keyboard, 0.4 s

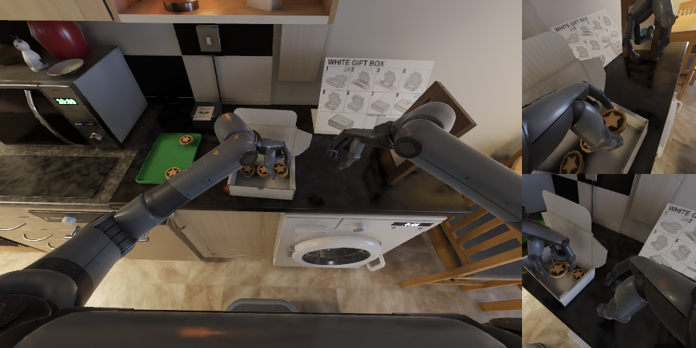R 224 425 382, -39 91 -17, -18 11 98, 36, tips 17 21 124, 26 73 124, 6 73 125, -13 41 66. L 59 482 396, 27 94 -21, -61 0 -80, 31, tips 17 -11 124, 26 -74 125, 6 -44 69, -13 -41 62. Base. Head 1 52. Camera 589, 0 79 61, 100 0 0

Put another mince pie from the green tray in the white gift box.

R> x1 L> d5 f52 s3 x15
